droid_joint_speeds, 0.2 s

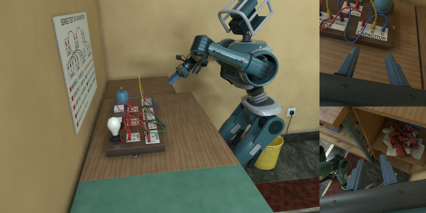R joints 101 142 -99 112 122 -74 -72, 189 -517 82, 57 41 -71, 59 -81 1, 28. L joints 115 -3 -107 108 60 -85 117, 449 -81 155, 78 0 -63, 0 -100 1, 50. Torso joints 321. Base. Camera 646 1357 595, -8 -92 -38, -99 11 -5

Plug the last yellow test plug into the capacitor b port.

done
